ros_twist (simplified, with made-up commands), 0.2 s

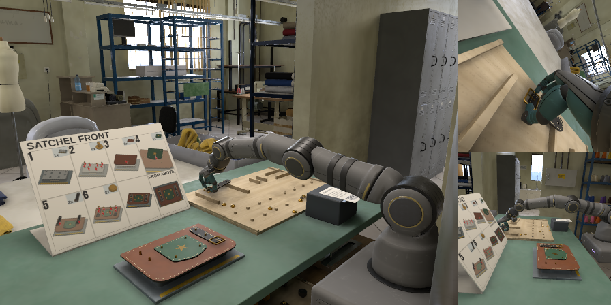R 744 -28 13, 5 -18 -98, 99 -9 7, 16, tips 14 19 91, 14 58 92, 5 37 57. Base. Camera -171 746 450, 70 -67 -24, -69 -72 -1

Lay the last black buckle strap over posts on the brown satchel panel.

twist: {linear: {x: 0.000, y: 0.003, z: 0.064}, angular: {x: 0.00, y: 0.00, z: 0.00}}
gripper: {position: 0.001}
thumb: {thumb_x: 0.000, thumb_y: 0.000, thumb_z: 0.000}
index: {index_x: 0.000, index_y: 0.000, index_z: 0.000}
middle: {middle_x: 0.000, middle_y: 0.000, middle_z: 0.000}
cmd_vel: {linear: {x: 0.000, y: 0.000}, angular: {z: 0.00}}
